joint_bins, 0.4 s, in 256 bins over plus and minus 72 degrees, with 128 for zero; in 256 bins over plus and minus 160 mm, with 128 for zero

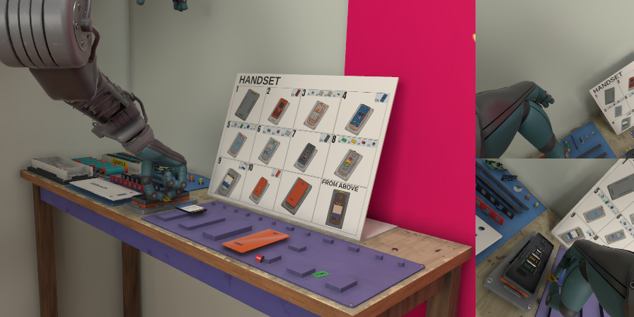R joints -35 32 -36 120 -38 -58 62, 233 -183 23, 1 -14 -99, 100 -2 2, 3, tips 18 33 106, 18 59 107, 7 44 68, -10 41 61. L joints 102 20 -88 134 68 -101 111, 339 -21 445, 0 0 -100, -100 0 0, 96, tips 15 12 123, 21 -106 124, 4 -106 125, -13 -107 122. Torso joints 561. Base. Camera -343 -997 296, 68 71 -18, 73 -69 2

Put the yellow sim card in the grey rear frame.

129 126 127 129 127 125 126 0 128 128 128 128 128 128 128 128 128 128 128 128 128 128 128 128 128 128 128 255 128 128 128 128 128 128 128 128 128 128 128 128 128 128 128 128
